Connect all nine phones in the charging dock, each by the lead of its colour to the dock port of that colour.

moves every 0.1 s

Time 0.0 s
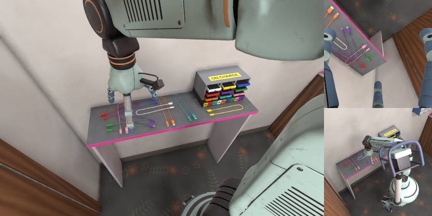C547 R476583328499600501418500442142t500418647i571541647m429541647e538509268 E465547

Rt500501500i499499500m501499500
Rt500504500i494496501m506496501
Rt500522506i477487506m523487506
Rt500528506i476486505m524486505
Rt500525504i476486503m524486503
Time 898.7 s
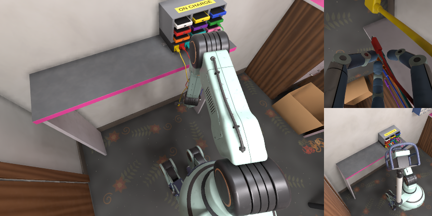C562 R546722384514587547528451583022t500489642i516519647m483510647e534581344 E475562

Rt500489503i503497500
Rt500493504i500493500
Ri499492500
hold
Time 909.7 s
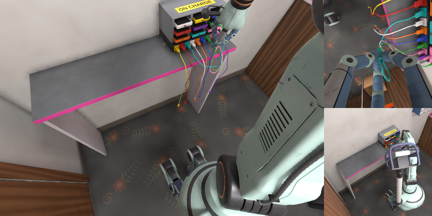C562 R551592373492598517546489588003t500495646i507510646m490506647e542509280 E475562

R500482503499535510500
R500488502498539512500
R501489503498540513500
R501489503497540513500
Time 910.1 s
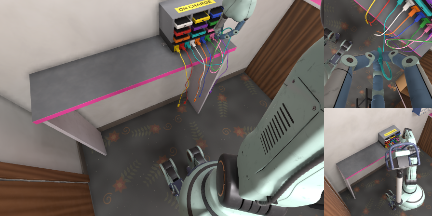C562 R551586374485597521587503549003t500495646i507510646m490506647e543508278 E475562

R501489502495540513500
R501490502495539514500
R500490503495538514500
R500490503494539515500
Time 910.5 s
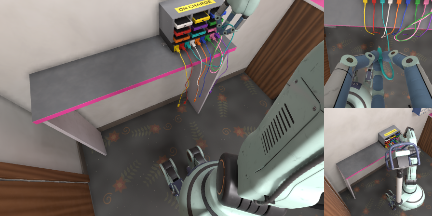C562 R551581375478594525597525491003t500495646i507510646m490506647e543508277 E475562

R501490503493538515500
R501490503492538515500
R501490503492538516500
R501489503491538517500
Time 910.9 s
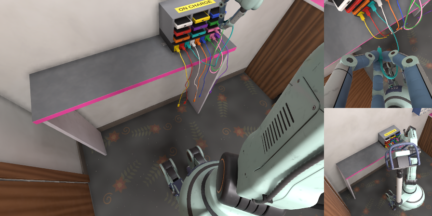C562 R551576376471591529567541438003t500495646i507510646m490506647e543508277 E475562

R502489504491537517500
R501490508491535516500
R500491512492531515500
R500506513498521512500
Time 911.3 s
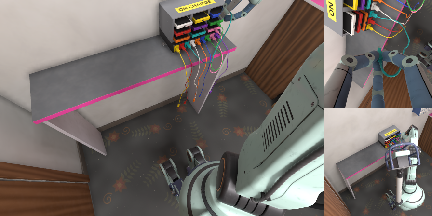C562 R551572380465587533516541410003t500495646i507510646m490506647e544508278 E475562

R502528511508508508500
R503540509515501508500
R505541508520499508500
R508539507521500508500
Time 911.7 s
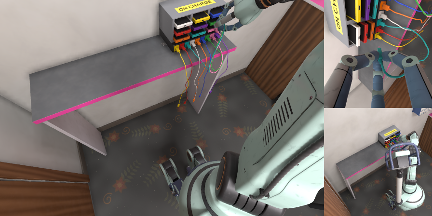C562 R552586385456574551504558419003t500495646i507510646m490506647e545508280 E475562

R509536506520501508500
R509534506520500509500
R510535506520500509500
R507536514522500510500
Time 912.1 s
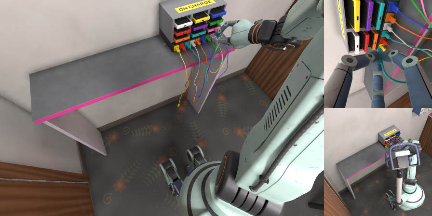C562 R556601388448549570494579440003t500495646i507510646m490506647e553513291 E475562

R501535523525500512500
R494529531523501511500
R488520537518501508500
R484512533511500505500
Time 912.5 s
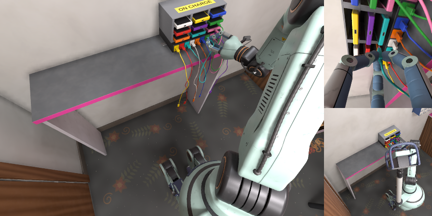C562 R554612401443516580480592467003t500495646i507510646m490506647e563529314 E475562

R486507526
R491503515
R497501505
hold
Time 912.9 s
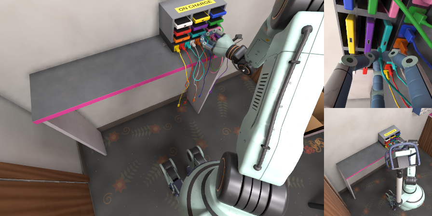C562 R550614409442512581479593471003t500495646i507510646m490506647e562533319 E475562

hold
hold
hold
hold
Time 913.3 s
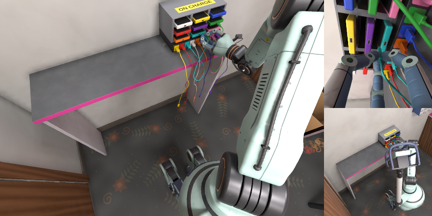C562 R550614409442512581479593471003t500495646i507510646m490506647e562533319 E475562

R502504503500498501500
R504507505499496501500
R503508505499496501500
R500507503
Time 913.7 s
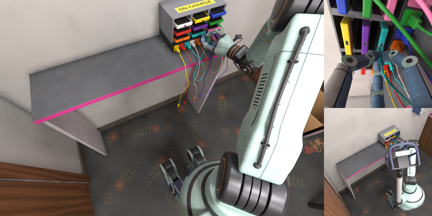C562 R551616410439512578479593469003t500495646i507510646m490506647e564536321 E475562

R498504503
R498502503
R498501503
R498501503
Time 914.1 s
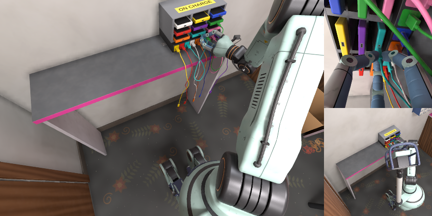C562 R550618412439512578479593469003t500495646i507510646m490506647e564538323 E475562

R497501502
R497501501
R497500501
R497500502
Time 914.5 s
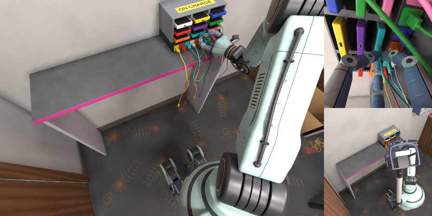C562 R549618412439512578479593469003t500495646i507510646m490506647e563538323 E475562

R498500502
R498500502
R498500502
R498500503
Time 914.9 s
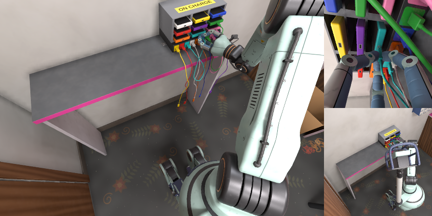C562 R548618413439512578479593469003t500495645i507510646m490506647e563538323 E475562

Rm502499499
Rm503498498
Rm504497497
Rm506496496
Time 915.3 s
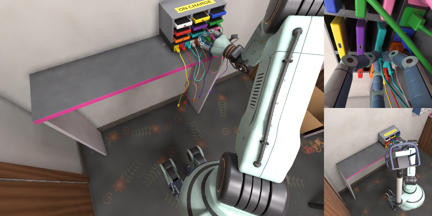C562 R548618413439512578479593469004t500495645i507511646m490506647e563538323 E475562

Rm508495496
R498500503m509494495
R497500505
R496500506
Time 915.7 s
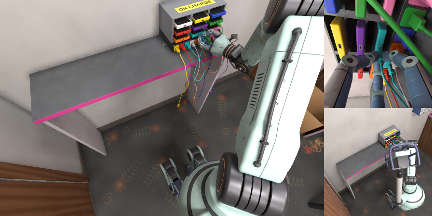C562 R548618414439512578479593469003t500495645i507511646m490506647e563538324 E475562

R496499507
hold
R497500504
hold
hold
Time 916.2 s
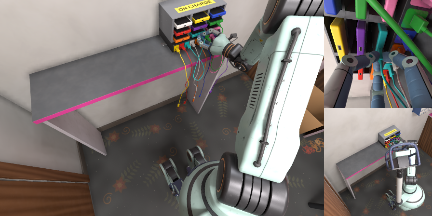C562 R547618415439512578479593469003t500496645i506511646m490506647e562539324 E475562

R499500501
R500500499
hold
hold
Rt500501498i499496498m492505500
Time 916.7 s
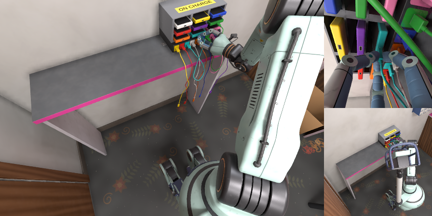C562 R547618414439512578479593469003t500495645i507511646m490506647e563538324 E475562

Rt500486499i510506499m490506499
Rt500488498m490506499
Rt500487497i510505498m493504500
Rt500491502i507501501m498501501
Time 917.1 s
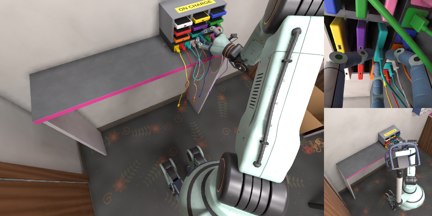C562 R547618414439512578479593469026t500483643i515516645m480511646e563538324 E475562

Rt500496503i503497502m501499501
Rt500499503i501495502
Rm502499500
Rt500501501i499497500
